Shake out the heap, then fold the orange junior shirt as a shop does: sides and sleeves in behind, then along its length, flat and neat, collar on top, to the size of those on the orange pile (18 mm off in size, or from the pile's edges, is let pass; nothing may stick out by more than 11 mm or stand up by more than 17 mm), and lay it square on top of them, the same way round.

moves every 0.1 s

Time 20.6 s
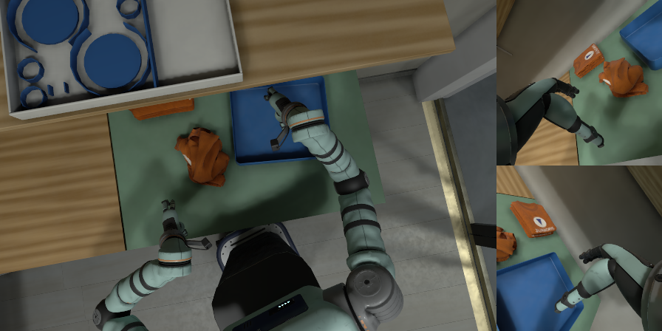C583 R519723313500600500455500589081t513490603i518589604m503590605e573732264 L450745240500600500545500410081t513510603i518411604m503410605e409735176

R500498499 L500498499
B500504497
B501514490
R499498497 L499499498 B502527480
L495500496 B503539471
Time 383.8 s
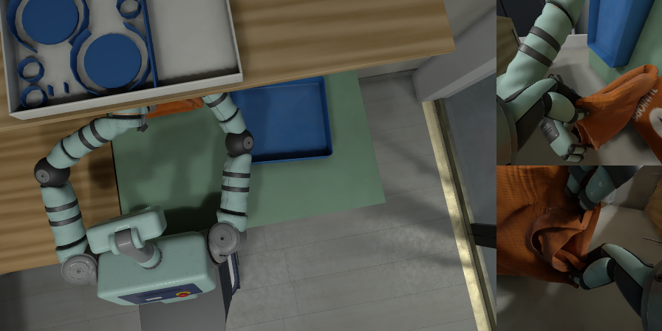C583 R435752375494562578402513482000t517536603i518550605m504547605e494760297 L441752345496568573402513482001t514466604i517451606m503454605e358741272

R492503496500500498500 L491503497
R492503496 L491503497500500498500
R491504497500500498500 L492505497
R491505498501500498500 L491505497500500498500
R492504497501500498500 L491504497
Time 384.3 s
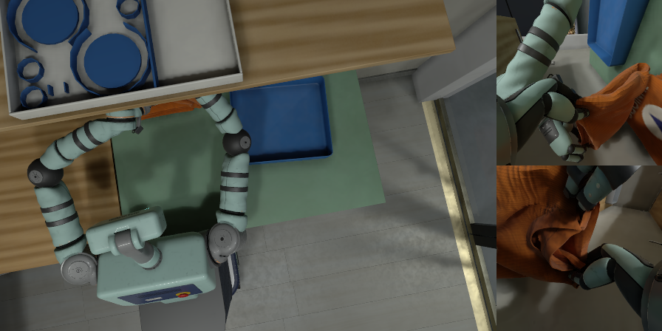C583 R430755374496562579403516482000t517536603i518550605m504547605e492760297 L435755344498567574403517482001t514466604i517451606m503454605e352743271

R493503496 L493503497501500499500
R494502496500500499500 L495502497501500499500
R496502497 L496502497500500499500
R498501498 L497501498500500499500
hold
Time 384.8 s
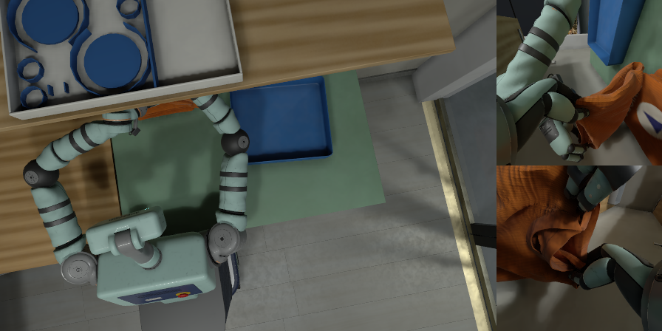C583 R427757374497562579403518482000t517536603i518550605m504547605e491761298 L433757343499567574403519482001t514466604i517451606m503454605e349745271

hold
hold
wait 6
R499498498501500499500 L499499498
R497499498 L497499498
R495500498500501499500 L494500497500500499500
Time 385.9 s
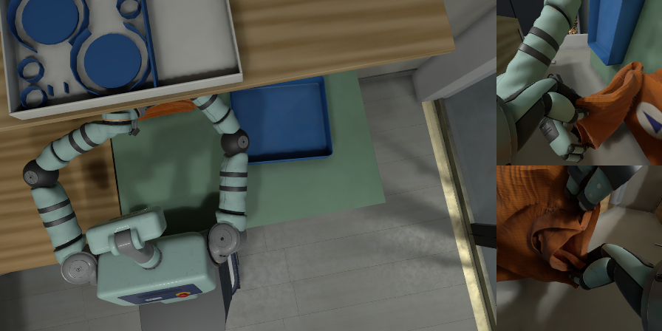C583 R427758374498561579403519483000t517536603i518550605m504547605e490761298 L432758343499567574403519482001t514466604i517451606m503454605e348745271

R493500497 L493500497
R492500497500500498500 L492501497500500499500
R491501497 L491502497501500499500
R491502497501500499500 L491502497501500499500
R492502497501500498500 L491502497500500499500
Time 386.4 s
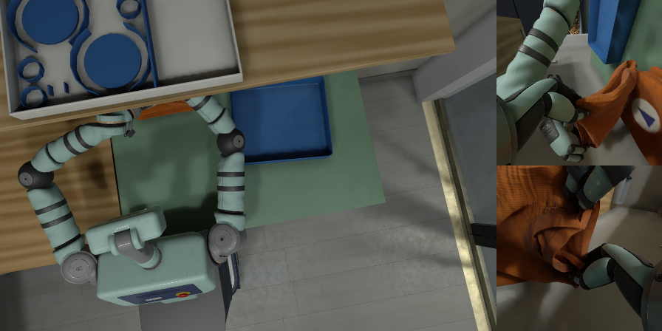C583 R422759373500561579404521483000t517536603i518550605m504547605e487761298 L428759342501566575404521482001t514466604i517451606m503454605e343747270

R492502496 L492502498500500498500
R492502496500500499500 L493503497
R492503497500500498500 L492504497500500499500
R493503497 L492504497500500499500
R493504497501500498500 L493504497500500498500
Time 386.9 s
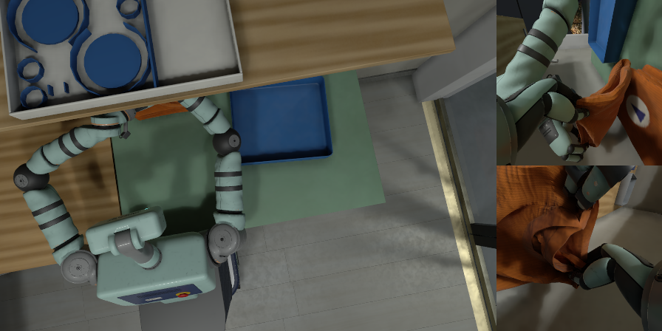C583 R418762372502561579405525483000t517536603i518550605m504547605e484761298 L423762342503566575404524482001t514466604i517451606m503454605e338750268

R493505497 L493504498
R493505497500500499500 L493504497501501499500
R494505497500500498500 L494505497501500498500
R494505497 L494506498500500498500
R494505497501500499500 L494506497500500499500
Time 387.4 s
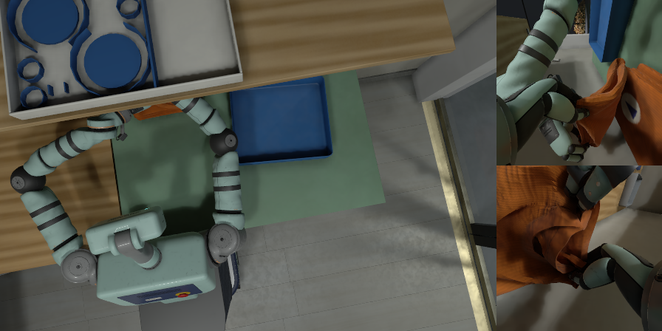C583 R414765372504560580405528483000t517536603i518550605m504547605e481762298 L420765341505566575405527483001t514466604i517451606m503454605e334753267

R495505497501500499500 L495505497500500499500
R496505497500500499500 L496505498500500499500
R497503498500500499500 L497504498501500499500
R499501498 L498502498
R500500498
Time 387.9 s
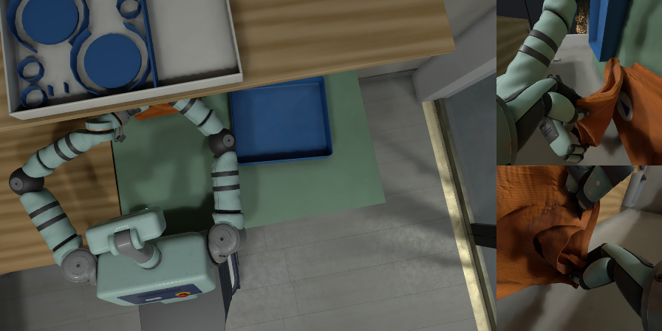C583 R412768371505560580406530483000t517536603i518550605m504547605e480763298 L417768341506565576406529483001t513466604i517451606m503454605e331756266

hold
hold
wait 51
R500497499 L500497499500500499500
R499496500500500499500 L499496500
R499495500 L498495501
